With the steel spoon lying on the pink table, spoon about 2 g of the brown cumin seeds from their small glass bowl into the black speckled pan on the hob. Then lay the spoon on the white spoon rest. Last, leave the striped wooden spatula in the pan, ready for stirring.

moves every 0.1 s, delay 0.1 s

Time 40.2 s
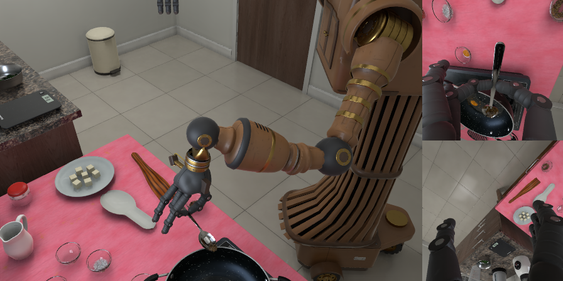C539 R468597546500600500496500400126t500425645i523574647m500574647r477574647e543567575 L483685401478596483574528562002t500513629i523423645m500493632r477422645e576654424

L505485465516492513500
L508486470517494514500t500493497m500515488
L509488474518496515500
L510491479518499515500
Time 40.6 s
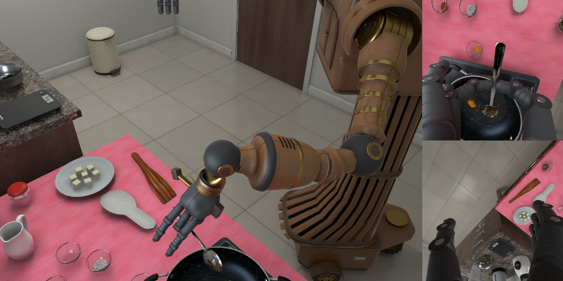C539 R468597546500600500496500400126t500425645i523574647m500574647r477574647e543567575 L485679387460592504562524575002t500514630i523423645m500494630r477422645e589640410

L511493484518500514500t500495497i500499500m500511492r500499500
L511496486517501514500t500495496i500496498m500504499r500497498
L512498486517502514500t500494496i500496498m500505499r500496498
L509499490512501510500m500506498
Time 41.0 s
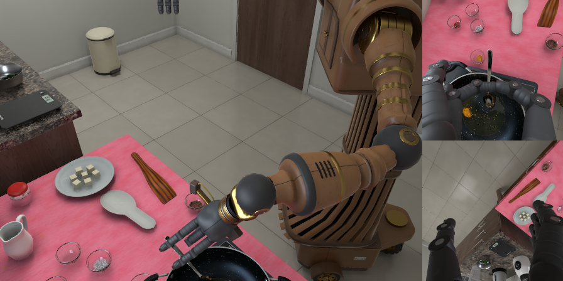C539 R468597546500600500496500400126t500425645i523574647m500574647r477574647e543567575 L489676382444579524558517580000t500512629i523421644m500498627r477421644e599630404

Lt500493496m500507497
Lt500492496i500500501m500508496r500501500
L500500501t500492495i500502501m500509495r500502501
Lt500496498i500507503m500503499r500507503
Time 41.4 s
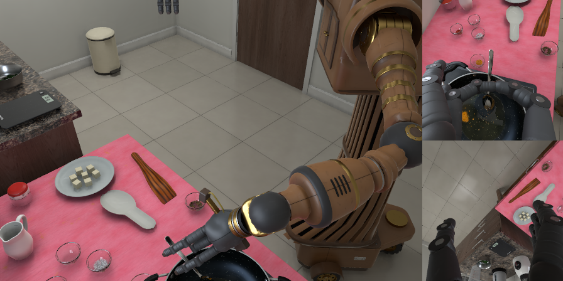C539 R468597546500600500496500400126t500425645i523574647m500574647r477574647e543567575 L490676380439574530557515581000t500511629i523418643m500498628r477419643e601627402

Lt500499499i500503501m500500501r500504502
Li500496498m500499501r500497499
Li500491496r500491496
L500499500i500491495r500490495
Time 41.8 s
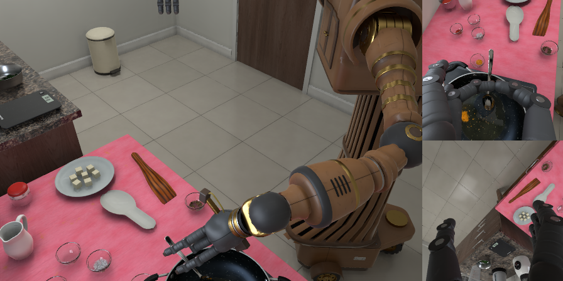C539 R468597545500600500496500400126t500425645i523574647m500574647r477574647e543567575 L490676380440574530557515581000t500512630i523420644m500497629r477420644e601627402

Li500493496r500492496
Li500495497r500495497
Lr500497498
Li500498499
